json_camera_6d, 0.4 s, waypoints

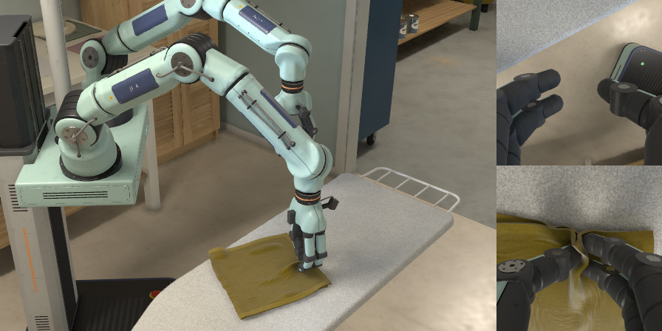R 139 231 1702, 0 87 49, 42 45 -79, 0, tips 0 -9 177, 15 12 179, -15 12 179. L 120 -53 1963, 0 87 49, -90 21 -37, 38, tips 0 31 177, 15 -29 178, -15 -30 178. Camera 1950, 0 -87 -49
{"right": {"position": [0.139, 0.231, 1.702], "rotation": [0.907, -0.209, 0.365, 0.421, 0.449, -0.789], "gripper": 0.000, "thumb": [0.000, -0.009, 0.177], "index": [0.015, 0.012, 0.179], "middle": [-0.015, 0.012, 0.179]}, "left": {"position": [0.120, -0.053, 1.963], "rotation": [0.427, 0.446, -0.787, -0.904, 0.214, -0.370], "gripper": 0.038, "thumb": [0.000, 0.031, 0.177], "index": [0.015, -0.029, 0.178], "middle": [-0.015, -0.030, 0.178]}}

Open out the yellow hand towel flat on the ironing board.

{"right": {"position": [0.135, 0.222, 1.695], "rotation": [0.907, -0.209, 0.365, 0.421, 0.450, -0.788], "gripper": 0.000, "thumb": [0.000, 0.004, 0.171], "index": [0.015, 0.002, 0.175], "middle": [-0.015, 0.001, 0.175]}, "left": {"position": [0.120, -0.053, 1.963], "rotation": [0.427, 0.446, -0.787, -0.904, 0.213, -0.370], "gripper": 0.038, "thumb": [0.000, 0.032, 0.177], "index": [0.015, -0.030, 0.178], "middle": [-0.015, -0.030, 0.178]}}
